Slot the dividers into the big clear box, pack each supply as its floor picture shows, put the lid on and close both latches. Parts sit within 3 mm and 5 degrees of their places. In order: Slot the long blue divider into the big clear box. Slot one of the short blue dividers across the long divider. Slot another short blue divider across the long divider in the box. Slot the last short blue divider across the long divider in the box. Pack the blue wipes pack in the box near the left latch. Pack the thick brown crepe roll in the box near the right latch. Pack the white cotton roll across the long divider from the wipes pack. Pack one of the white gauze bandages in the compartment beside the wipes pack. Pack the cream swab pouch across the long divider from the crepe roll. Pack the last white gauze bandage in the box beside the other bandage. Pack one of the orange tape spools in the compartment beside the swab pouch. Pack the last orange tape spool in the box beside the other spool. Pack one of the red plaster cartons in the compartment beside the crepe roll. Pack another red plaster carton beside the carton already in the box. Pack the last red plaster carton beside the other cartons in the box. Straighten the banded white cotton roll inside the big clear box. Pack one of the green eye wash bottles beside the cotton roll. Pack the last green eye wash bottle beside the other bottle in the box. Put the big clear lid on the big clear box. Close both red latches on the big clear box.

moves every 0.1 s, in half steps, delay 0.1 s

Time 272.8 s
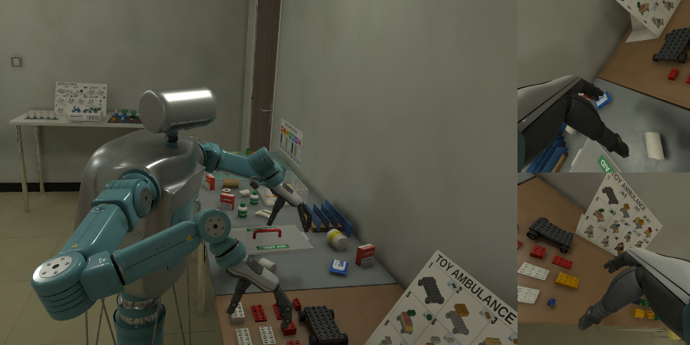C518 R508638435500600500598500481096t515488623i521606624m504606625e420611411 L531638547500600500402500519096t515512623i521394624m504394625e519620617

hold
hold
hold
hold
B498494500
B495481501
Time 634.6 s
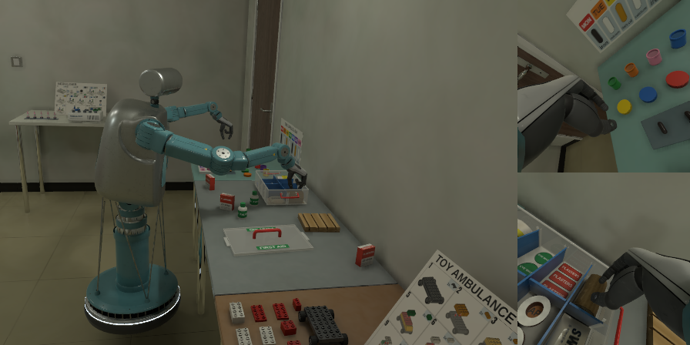C518 R552661701496598519598500521012t515528624i515565626m506543574e468618649 L456650898500600500409500459012t515472624i515434626m506457574e376610847

R500510500
hold
R504504501
R508502501
R508502501
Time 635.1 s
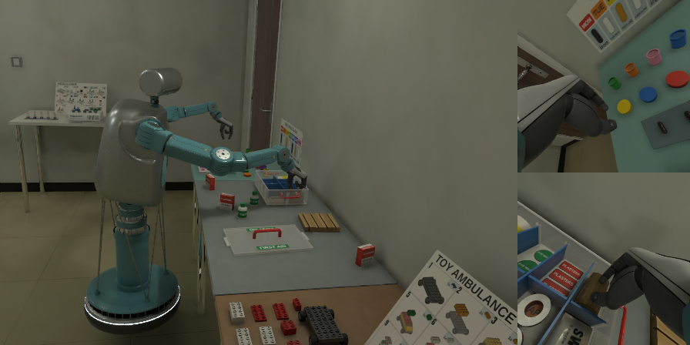C518 R553662701496598519598500521011t515528624i515565625m506543574e468618651 L456650898500600500409500459012t515472624i515434626m506457574e376610847

R504500501i499501500
R502490501t500501500
R500478500i499502500
R500462500
R500450500i500501500
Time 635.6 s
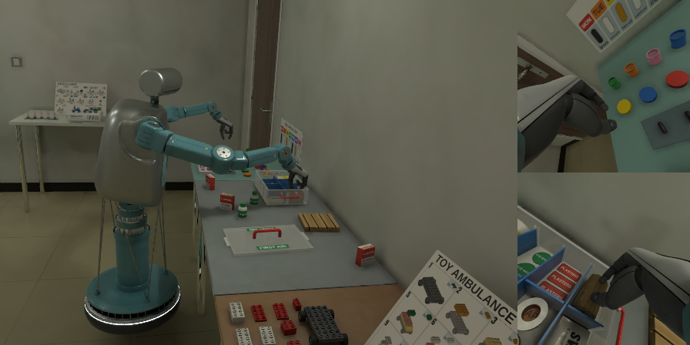C518 R553658701496598518598500521012t515528624i515566625m506543574e469616651 L456650898500600500409500459012t515472624i515434626m506457574e376610847

R502452501i500499500
R500466500i500499500e505478497
R499482502
R500494500
hold
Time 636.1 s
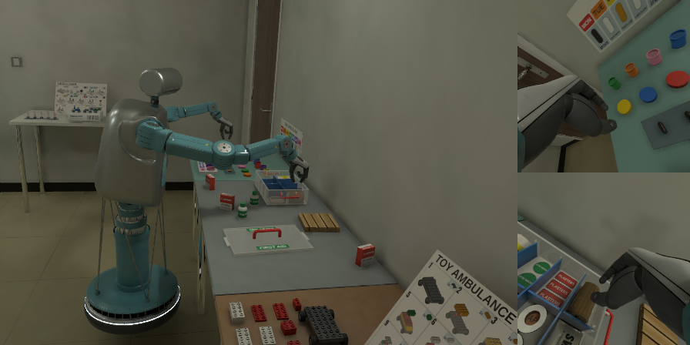C518 R554650702496598519598500521011t515528624i515566625m506543574e470612650 L456650898500600500409500459012t515472624i515434626m506457574e376610847

hold
R480500491500492500500t500497500i500503500
R456500481500482500500t500492500i500508500
R432500469502474501500t500492500i500508500
R417500466502470501500t500494500i500506500
R409500463499466502500
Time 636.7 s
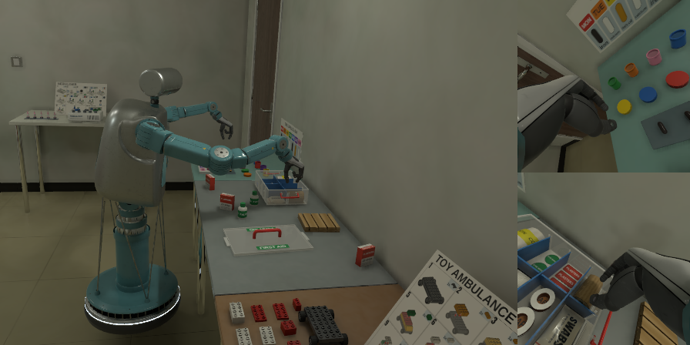C518 R541650696494598518593499537023t515520624i515573626m506543574e465618634 L456650898500600500409500459012t515472624i515434626m506457574e376610847

R406500460499464502500e462510411
R406500460501464503500
R406500460501464503500
R405500462501462503500
R405500462501462503500
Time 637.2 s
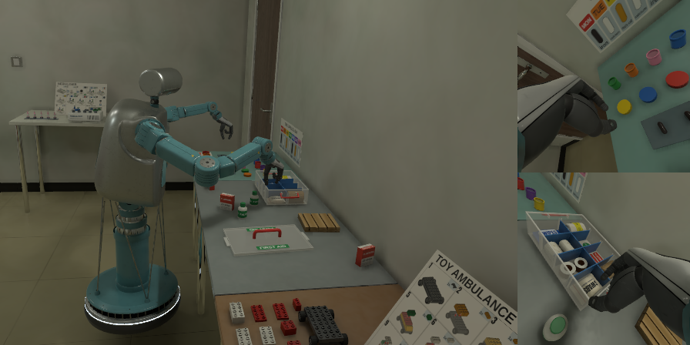C518 R518650687489598515579500562024t515520624i515574626m506543574e454620613 L456650898500600500409500459012t515472624i515434626m506457574e376610847

R406500460501464503500
R406498460501464503500
R406498460501464503500
R405500462501464503500
R409500463501466503500
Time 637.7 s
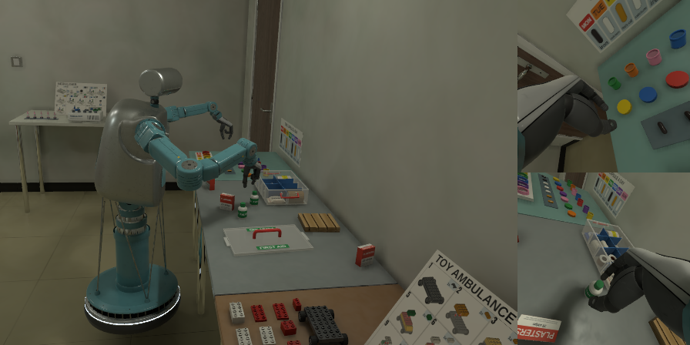C518 R493650676484598511555500584024t515519624i515574626m506543574e440617597 L456650898500600500409500459012t515472624i515434626m506457574e376610847

R417500466501468503500
R436500472499474502500
R456500481499482502500
R478500490
R492500497502496501500
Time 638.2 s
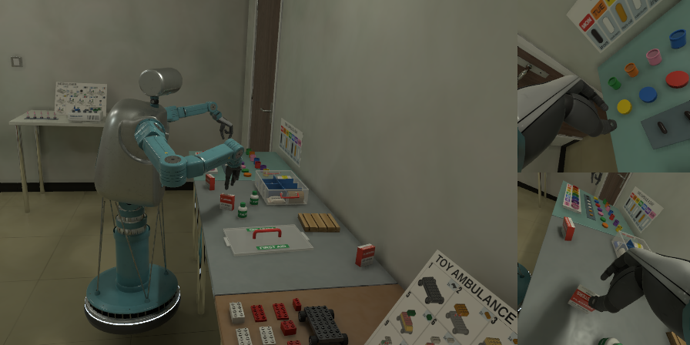C518 R476650669481598507535500594024t515519624i515574626m506543574e431612589 L456650898500600500409500459012t515472624i515434626m506457574e376610847

R500500500
R502500501500500500500
hold
hold
R502518501e500498500
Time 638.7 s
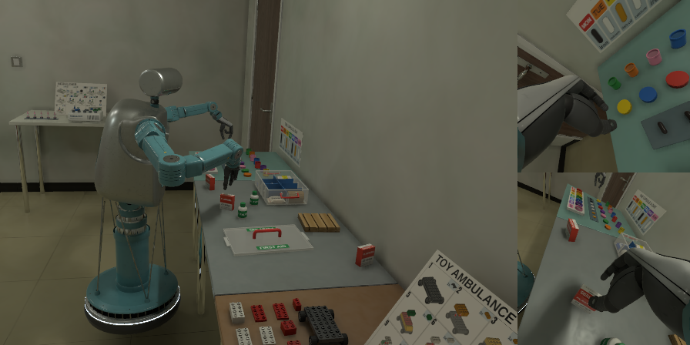C518 R475650669481598507534499594024t515519624i515574626m506543574e431612589 L456650898500600500409500459012t515472624i515434626m506457574e376610847

R504538501499500502500
R502542501
R500538500
R501530498
R500524500
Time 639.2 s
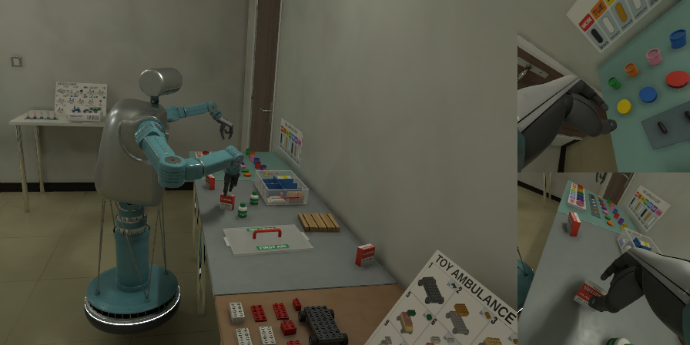C518 R476659669480598507534500594024t515519624i515574626m506543574e430613590 L456650898500600500409500459012t515472624i515434626m506457574e376610847

R500514500
hold
hold
hold
Rt500507500i500494500
Rt500512500i500488500
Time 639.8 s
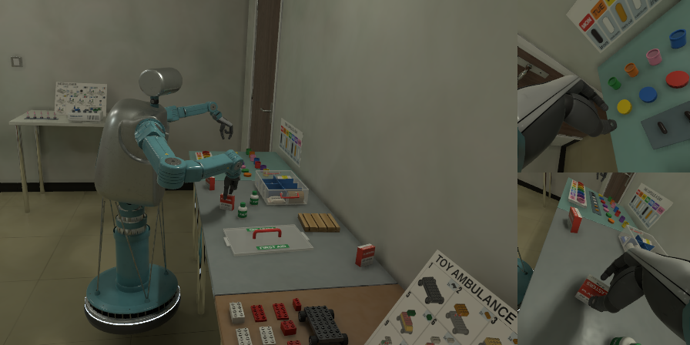C518 R476661669480598507534500594023t515521624i515573626m506543574e430614590 L456650898500600500409500459012t515472624i515434626m506457574e376610847

Rt500507500i500492500
Rt500505499i500495499m500500499
Rt501505498i501495498m500500497
Rt501507499i501494499
R500492500m500500497
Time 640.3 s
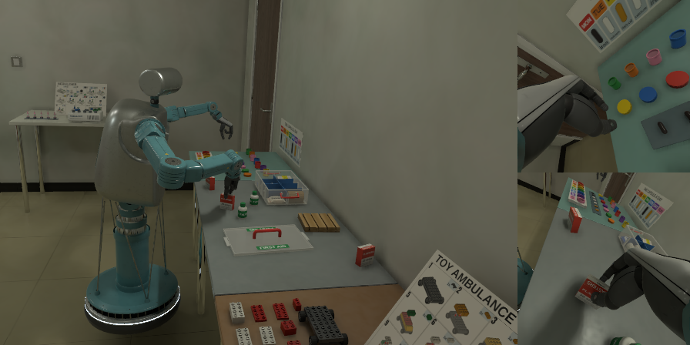C518 R476661669480598507534500594011t515529624i516566625m506543571e430614590 L456650898500600500409500459012t515472624i515434626m506457574e376610847

R502476501500504500500m500500497
R510458508500512500500t500505499m500500497
R523442518500520500500m500500497
R542436531500526500500
R559442543500530500500
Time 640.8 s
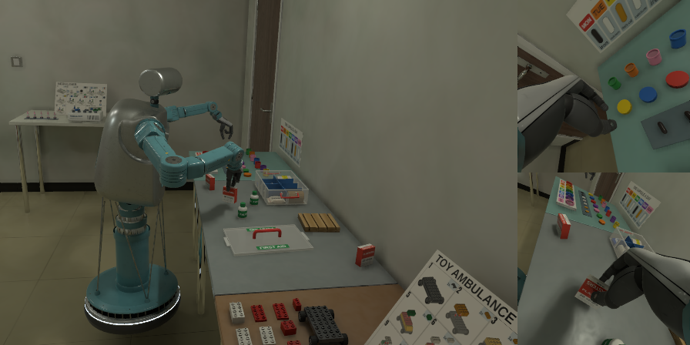C518 R481649672481598510546500589011t515529625i516566626m506543567e434613592 L456650898500600500409500459012t515472624i515434626m506457574e376610847

R571452551500532500500
R576460555501534498500
R578468558501534498500
R580474558500534500500e563500565
R582480559500532500500e559494568
